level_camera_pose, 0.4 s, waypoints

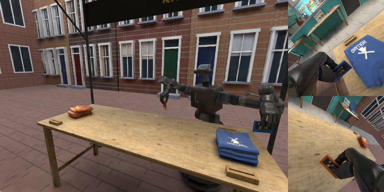R 205 362 1265, 0 100 0, -93 0 -37, 0, tips 15 38 124, 19 54 125, 5 51 125, -12 48 121, -27 50 109. L 729 348 744, 0 100 0, 42 0 91, 1, tips 15 -38 125, 20 -54 127, 4 -53 125, -12 -50 121, -27 -49 108. Base. Camera 545, 0 22 98, 100 0 0
R551590566500600500407500463000t500500500i500500500m500500500r500500500l500500500 L682587436500600500542500591001t500500500i500500500m500500500r500500500l500500500 B500500500

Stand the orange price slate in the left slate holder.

R551591566t497522490i500486494m500490494r500498499 L684587436500600500541500591000t503474489i500519492m500502499r501503499 B501499494
